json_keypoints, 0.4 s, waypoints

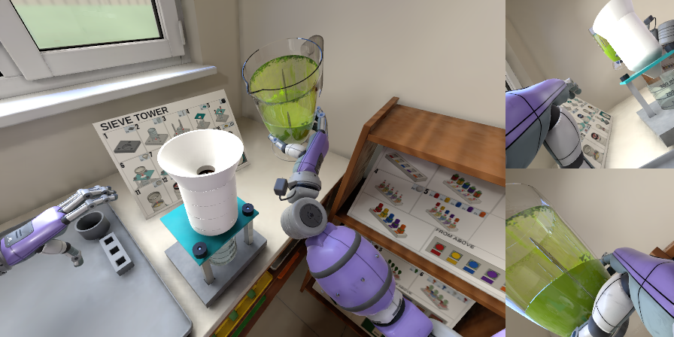R 563 -247 285, 99 11 12, 4 -87 50, 96, tips 18 -6 124, 21 111 119, 1 99 127, -24 90 124. L 529 213 120, 35 -61 -71, -36 61 -71, 96, tips 16 36 106, 21 -130 107, 4 -131 108, -13 -131 105. Base. Head -18 39. Camera 180 -27 507, 74 -24 -63, -31 -95 0
{"right": {"points": [444.3, -260.5, 270.3, 560.5, -196.7, 256.2, 564.8, -297.3, 313.8], "thumb": [17.5, -6.2, 123.8], "index": [20.9, 110.9, 118.5], "middle": [0.7, 99.4, 127.1], "ring": [-24.2, 90.4, 124.3]}, "left": {"points": [487.2, 287.0, 204.7, 508.2, 248.8, 78.8, 549.4, 177.7, 160.6], "thumb": [15.6, 36.2, 106.1], "index": [20.8, -129.9, 106.8], "middle": [4.1, -130.7, 107.9], "ring": [-12.6, -131.0, 104.8]}, "base": [0.0, 0.0, 0.000], "head": [-0.312, 0.686]}

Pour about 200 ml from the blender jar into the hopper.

{"right": {"points": [436.0, -246.8, 297.7, 554.3, -193.3, 288.1, 552.3, -272.9, 350.3], "thumb": [14.8, 16.6, 123.8], "index": [20.9, 111.1, 118.5], "middle": [4.3, 78.2, 126.0], "ring": [-19.9, 75.4, 124.4]}, "left": {"points": [486.7, 287.5, 204.8, 507.8, 249.3, 78.9, 549.0, 178.2, 160.7], "thumb": [15.8, 36.6, 105.7], "index": [21.0, -130.6, 106.7], "middle": [4.2, -130.3, 107.6], "ring": [-12.6, -131.0, 104.7]}}
